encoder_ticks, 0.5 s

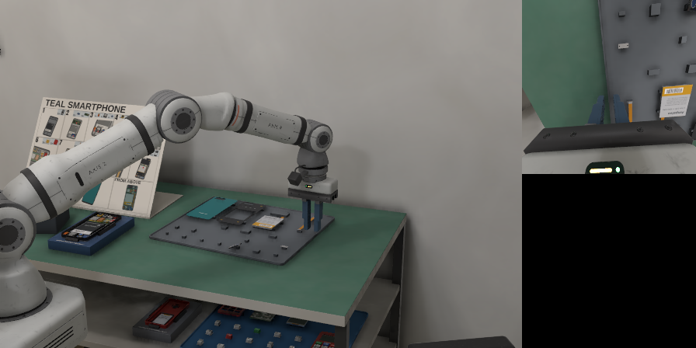R joints 34 61 50 0 69 -30, 665 -404 840, 0 0 -100, 6 100 0, 16. Torso joints 432. Base. Camera -952 -996 1539, 87 39 -31, 41 -91 -1
2432,2746,2615,2048,2833,1703,16,432,0,0,2048

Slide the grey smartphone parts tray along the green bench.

2432,2753,2618,2048,2821,1698,16,432,0,0,2048
